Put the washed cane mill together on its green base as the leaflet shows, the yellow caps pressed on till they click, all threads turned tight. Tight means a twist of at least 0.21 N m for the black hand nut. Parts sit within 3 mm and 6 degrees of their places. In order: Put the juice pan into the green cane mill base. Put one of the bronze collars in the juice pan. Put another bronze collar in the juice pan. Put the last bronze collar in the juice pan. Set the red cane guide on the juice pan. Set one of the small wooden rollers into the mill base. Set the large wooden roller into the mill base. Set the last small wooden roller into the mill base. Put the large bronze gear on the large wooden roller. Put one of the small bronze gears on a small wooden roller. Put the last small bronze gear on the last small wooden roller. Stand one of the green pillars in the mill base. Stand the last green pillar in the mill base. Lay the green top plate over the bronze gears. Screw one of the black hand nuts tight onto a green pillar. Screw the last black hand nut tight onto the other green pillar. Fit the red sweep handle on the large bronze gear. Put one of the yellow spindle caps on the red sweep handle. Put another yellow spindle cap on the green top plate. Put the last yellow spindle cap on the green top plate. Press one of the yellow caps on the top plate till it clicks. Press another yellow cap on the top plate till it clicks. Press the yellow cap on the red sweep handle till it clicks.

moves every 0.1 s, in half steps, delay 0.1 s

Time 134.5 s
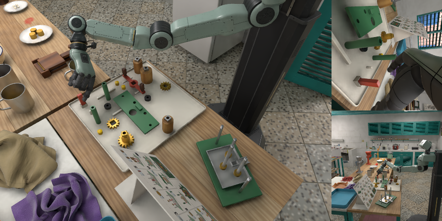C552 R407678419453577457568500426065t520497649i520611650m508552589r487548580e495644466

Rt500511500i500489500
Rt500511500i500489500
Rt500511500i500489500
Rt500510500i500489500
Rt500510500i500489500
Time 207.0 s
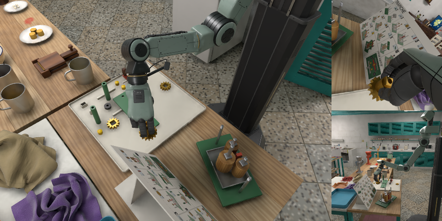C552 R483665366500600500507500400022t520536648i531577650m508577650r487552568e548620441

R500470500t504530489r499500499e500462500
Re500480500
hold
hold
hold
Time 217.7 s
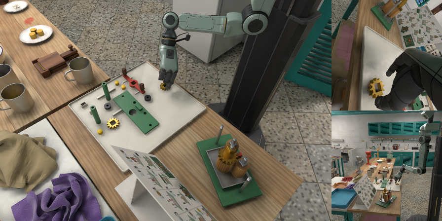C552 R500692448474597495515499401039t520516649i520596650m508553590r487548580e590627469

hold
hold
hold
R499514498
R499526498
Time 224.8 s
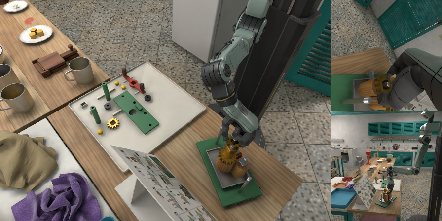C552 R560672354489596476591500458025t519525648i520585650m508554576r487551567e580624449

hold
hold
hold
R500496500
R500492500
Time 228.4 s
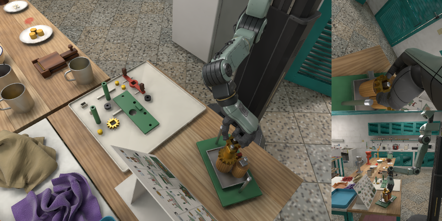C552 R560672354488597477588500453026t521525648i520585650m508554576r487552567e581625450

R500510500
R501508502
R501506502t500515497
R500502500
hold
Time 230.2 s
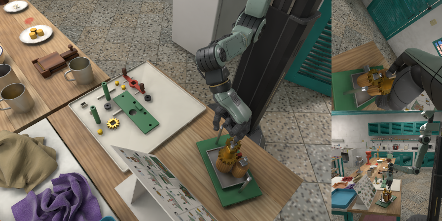C552 R548662358484596479579500439037t520518648i519594650m508553580r487550571e580625451

R375502538500554500500m500500507r500499506
R375504538501554502500r500499506
R375508538501554502500m500500504
R375514538501554502500
R375522538501554502500
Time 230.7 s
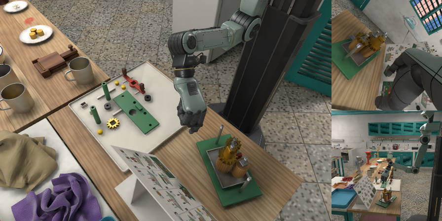C552 R514663369477597489540499408039t520516648i519596650m508553589r487549579e576625454

R376526537501554502500
R378532536501554502500
R380538535502552503500
R380542535501550504500
R381546534499550503500
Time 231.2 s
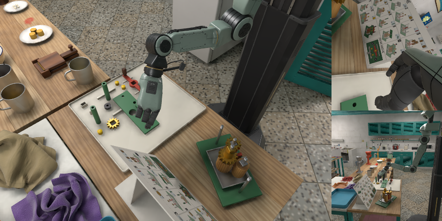C552 R480672379476597502491500400039t520516648i519596650m508553589r487549580e567623453

R381550537501552502500
R383550536502550503500
R394548531501544504500
R408546527501540504500
R437544520501528504500
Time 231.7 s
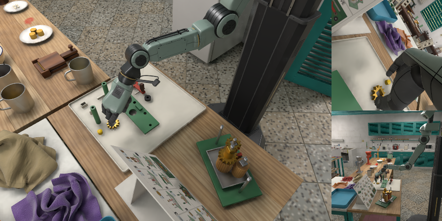C552 R450685389479597513448500414039t520516648i519596650m508553589r487549580e551616448

R468542509499514503500
R491530504
R497512499
R502504499501500502500
hold
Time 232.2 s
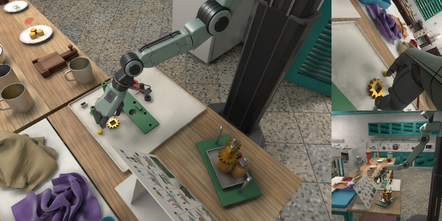C552 R443692391480597515440500420039t520516648i519596650m508553589r487549580e543611445

hold
R501508502
R502522503
R502526503
R501524502500502500500t500501500i500499500
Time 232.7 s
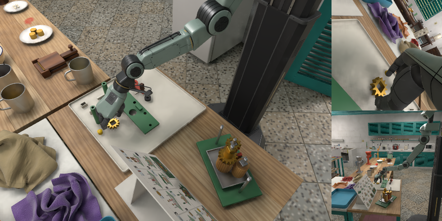C552 R443696392480597515440500420039t520516648i519596650m508553589r487549580e543611445

R501518502t500504500i500496500
R500512500t499508500i500492500
R500506500t500510500i500495500
R500504500t500504500i500495500
Rt500499500i500499500
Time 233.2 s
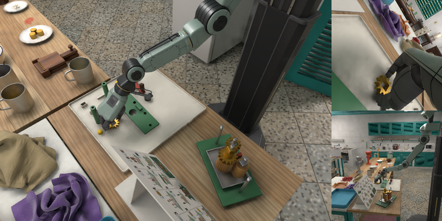C552 R443699392480597515439500421030t519523649i519590650m508553589r487549580e541610444

Rt501504499i501493499m500500499r500500499
Rt501510498i501488498m500500496r500500496
Rt501514498i502485498
Ri502487498m500500496r500500496
Rt501515498i502486498m500500496r500500497
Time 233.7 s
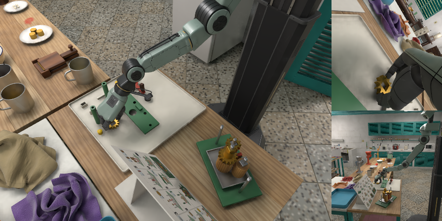C552 R443699392479597515439500421026t519524648i520586650m508553586r487549576e541610444

Ri502486497m500500496r500500497
Rm500500496r500500497
R504484499m500500496r500501497
R511456495
R532444484t502515497m500500497r500501497
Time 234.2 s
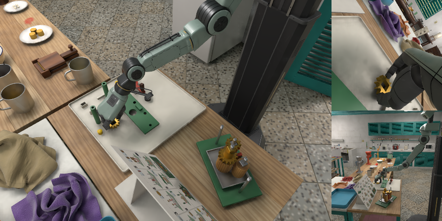C552 R444697392480597515439500421026t519525648i520585650m508553580r487549571e542611445

R564452470500502500500m500501497r500501497
R586462460502504499500
R598460453502506499500
R607458447500506500500r500501499
R612456444500506500500
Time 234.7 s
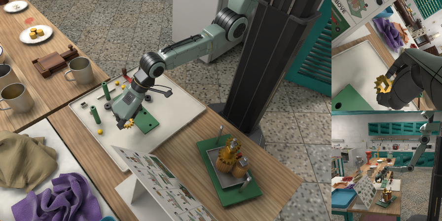C552 R464684382480597516437500423026t520525648i520586650m508554576r487550568e560619447

R614456445
R614454445502504499500
R614456445502506499500
R614456445501506497500
R614456445499506498500
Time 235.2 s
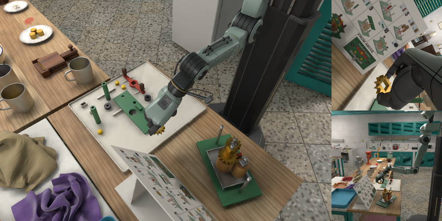C552 R495672367480596518433500426026t520525648i520586650m508554576r487551567e576624450

R614454445499506498500
R614454445501506497500
R613454443
R615454442502504499500
R615454442502506499500
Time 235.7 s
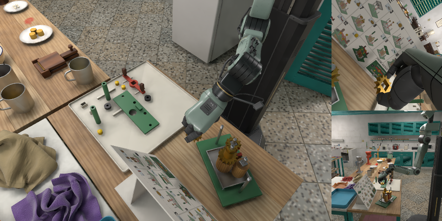C552 R527659353481597518429499429026t520525648i520586650m508554576r487551567e584624446

R616456444501506497500
R614454445501506497500
R611462447
R595502452502504499500
R574548464
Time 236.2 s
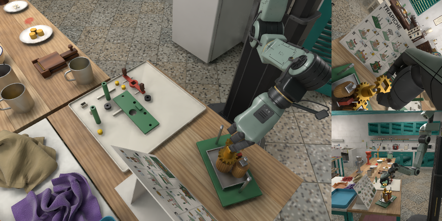C552 R557649338482597519426500433026t520525648i520586650m508554576r487551567e590621433

R542576480499502498500
R513584494
R498572501
R498552501
R500526500
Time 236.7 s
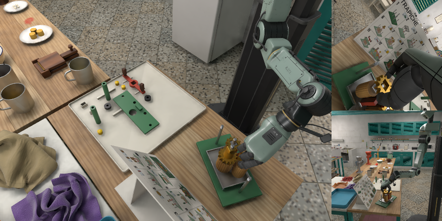C552 R564668335483597520424500435026t520525648i520586650m508554576r487551567e593620432

R500508500
R500500500
hold
hold
R498502501
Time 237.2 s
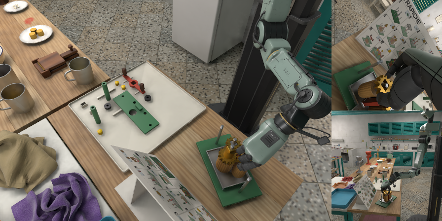C552 R565670335483597519425500434026t520525648i520586650m508554576r487551567e593620433

R499508503
R501510502
R500508500
R500508500
R500508500
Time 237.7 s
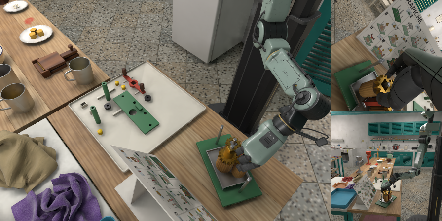C552 R564672335483597519425500434026t520525648i520586650m508554576r487551567e593621433

R500508500
R500508500
R500510500
R500510500
hold
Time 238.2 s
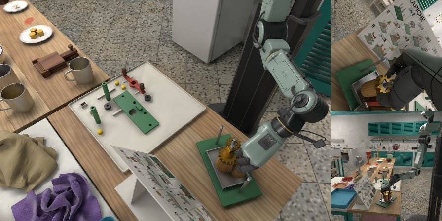C552 R564675335483597520425500434026t520525648i520586650m508554576r487551567e593621433

Rt500514497
hold
hold
Rt501507499i501493499
R499500503t501500500i500501500
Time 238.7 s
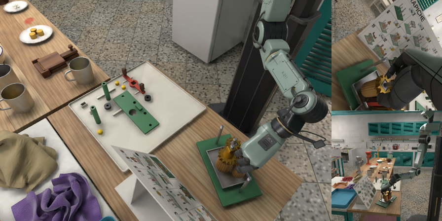C552 R565675335483597519425500434026t519525648i520585650m508554576r487551567e593621433

Rt501500500
R500500500t500499500
Ri500501500
R500494500t500499500
R500470500t500496500i500504500
R500446500
